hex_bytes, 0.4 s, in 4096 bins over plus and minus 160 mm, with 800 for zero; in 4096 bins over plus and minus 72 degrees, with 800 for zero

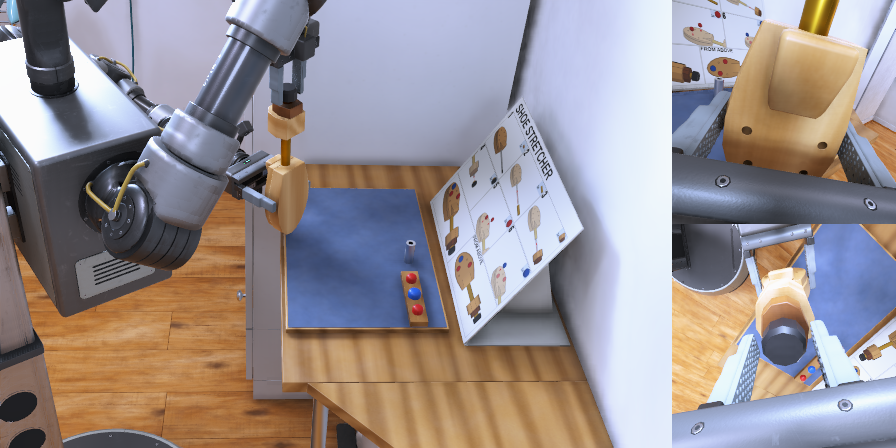R -41 716 1300, 0 100 -1, 60 0 80, 46. L -35 934 1297, 78 0 -63, -63 -1 -78, 87. Base. Camera 1057, 4 61 79, 100 -6 0

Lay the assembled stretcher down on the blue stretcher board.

8008097FF8058002AD9428008008008008008004B8800800800
